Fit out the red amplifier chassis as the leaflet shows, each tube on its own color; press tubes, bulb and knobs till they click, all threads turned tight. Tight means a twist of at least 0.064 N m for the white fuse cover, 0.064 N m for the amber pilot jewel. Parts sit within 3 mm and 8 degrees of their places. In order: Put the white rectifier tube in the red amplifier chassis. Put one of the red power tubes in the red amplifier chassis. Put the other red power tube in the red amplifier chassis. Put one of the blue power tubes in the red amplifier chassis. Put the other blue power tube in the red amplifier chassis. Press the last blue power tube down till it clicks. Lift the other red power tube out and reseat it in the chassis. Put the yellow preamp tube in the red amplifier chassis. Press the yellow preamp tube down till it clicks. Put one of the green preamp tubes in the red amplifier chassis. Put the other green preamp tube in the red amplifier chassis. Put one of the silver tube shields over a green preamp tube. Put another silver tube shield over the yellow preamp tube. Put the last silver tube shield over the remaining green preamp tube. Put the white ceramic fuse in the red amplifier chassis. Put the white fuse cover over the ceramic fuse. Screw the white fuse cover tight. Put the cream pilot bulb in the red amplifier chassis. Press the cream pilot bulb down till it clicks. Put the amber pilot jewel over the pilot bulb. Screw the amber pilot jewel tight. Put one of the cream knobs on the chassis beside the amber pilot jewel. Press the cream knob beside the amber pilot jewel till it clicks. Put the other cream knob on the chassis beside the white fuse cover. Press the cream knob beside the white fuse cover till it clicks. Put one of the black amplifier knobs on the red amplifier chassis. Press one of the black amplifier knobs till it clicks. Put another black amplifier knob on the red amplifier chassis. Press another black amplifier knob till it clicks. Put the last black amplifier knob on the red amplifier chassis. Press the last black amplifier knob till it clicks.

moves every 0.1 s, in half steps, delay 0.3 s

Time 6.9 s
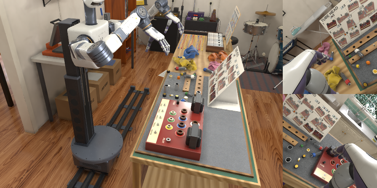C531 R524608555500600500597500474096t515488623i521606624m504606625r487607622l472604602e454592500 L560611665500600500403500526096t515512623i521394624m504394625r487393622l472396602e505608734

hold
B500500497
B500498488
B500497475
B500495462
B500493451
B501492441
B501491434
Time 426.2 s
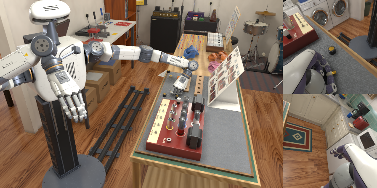C531 R443608411500600500570500429096t515488623i521606624m504606625r487607622l472604602e355592399 L556690578470594516547500588002t518466606i519443607m507456567r490459560l479460554e508629600

L500504500
hold
hold
L500496500
L500492500
L500488500
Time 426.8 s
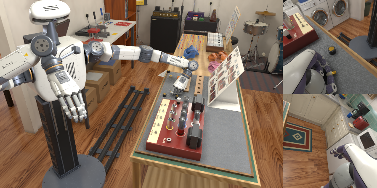C531 R443608411500600500570500429096t515488623i521606624m504606625r487607622l472604602e355592399 L556690578470594516547500588001t518466606i519444607m507456565r490458558l478459553e508629600

L500486500t500499500i501502499
L500484500m500500502r500501501l501501501
L500480500r500501502
L499464491499498496500t500499499l500501502
L497444480498496489500
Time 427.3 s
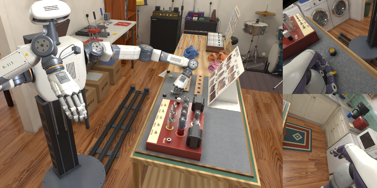C531 R443608411500600500570500429096t515488623i521606624m504606625r487607622l472604602e355592399 L556688578470594516547500588002t518466607i519443608m507456565r490458558l478459553e507628601

L491426461497494480500
L485420441495492473500
L483424422492490468500
L482432409491488467500t500498499i500503499
L483444398491490467500t500497498i500504498l501499499
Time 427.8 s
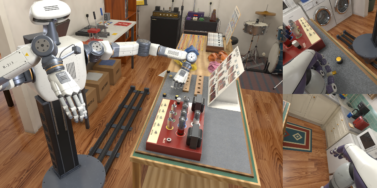C531 R444608411500600500570500429096t515488623i521606624m504606625r487607622l472604602e355592399 L555675572480597514545497589002t518466607i519443608m507456567r490459560l478460555e504621608

L483452394491490467500t500496498i500505498m500500499r500499499
L482460390491490465500m500500498r500499498l500499498
L480466389491488465500
L481472387491488465500
L480476384491490465500
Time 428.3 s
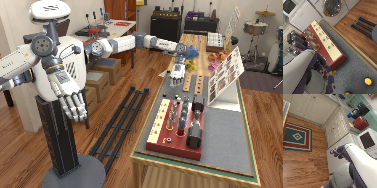C531 R444608411500600500570500429096t515488623i521606624m504606625r487607622l472604602e355592399 L551659545511599507534490594001t518466606i519444608m507456566r490458559l479459553e497611617

L480480384491490465500
L481484385491490465500
L481488385491490465500e537538445
L480492383491490465500
L480496383491490465500
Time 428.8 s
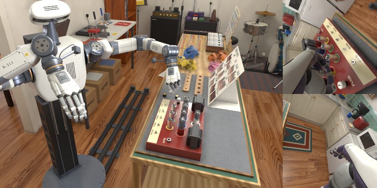C531 R443608411500600500570500429096t515488623i521606624m504606625r487607622l472604602e355592399 L547654520536593503522488597001t518466606i519444608m507456565r490458558l478459553e501614613

L480500383491490465500
L480502383491490465500
L482504383492490463500
L481510385494490464500
L481514385494490462500
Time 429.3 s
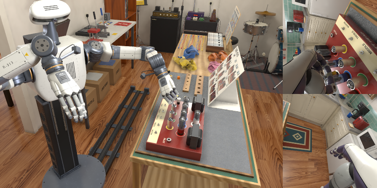C531 R444608411500600500570500429096t515488623i521606624m504606625r487607622l472604602e355592399 L543651490562579501510490599001t518466606i519444608m507456565r490458558l478459553e510626595

L481520387493488461500e499548379
L484524390493488461500
L485530405492490463500
L487534423495490466500
L491534448497492473500
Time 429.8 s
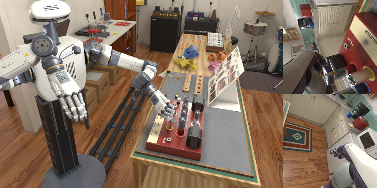C531 R444608411500600500570500429096t515488623i521606624m504606625r487607622l472604602e355592399 L539653461583556504499496600001t518466606i519444608m507456565r490458558l478459553e514640565

L495528466497494480500
L498518487t500497499i501504498
L499508496499500496500t500498499i500503498
Lm500500502r500500501l501501501
Lr500501502l501501502
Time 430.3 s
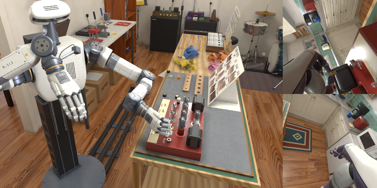C531 R443608411500600500570500429096t515488623i521606624m504606625r487607622l472604602e355592399 L537659446593536508491502600001t518466606i519444608m507456565r490458558l478459553e509649546

hold
hold
L502520501501500503500
L502536501502500505500
L502544501502500505500
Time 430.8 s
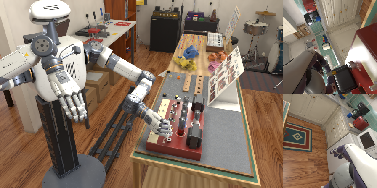C531 R443608411500600500570500429096t515488623i521606624m504606625r487607622l472604602e355592399 L537660446593535507491502600002t517466607i519443608m507456567r490459560l479460554e509650546

L502536501501500504500
L502522501
hold
hold
hold
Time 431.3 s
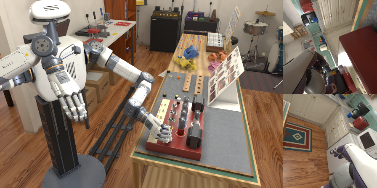C531 R444608411500600500570500429096t515488623i521606624m504606625r487607622l472604602e355592399 L538668446592538508491500600002t517466607i519443608m507456567r490459560l479460554e507652547

hold
L498502499501500503500
hold
L498502499
L498504499
hold
L500504500
